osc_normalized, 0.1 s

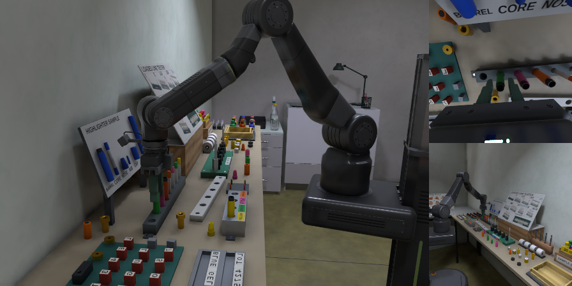R 524 354 82, 0 0 -100, 25 -97 0, 33. Base. Camera 54 1136 437, 35 -91 -23, -93 -36 0

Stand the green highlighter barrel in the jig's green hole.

[0.001, -0.007, -0.003, 0.000, 0.000, 0.000, 0.76, 0.000, 0.000, 0.000]
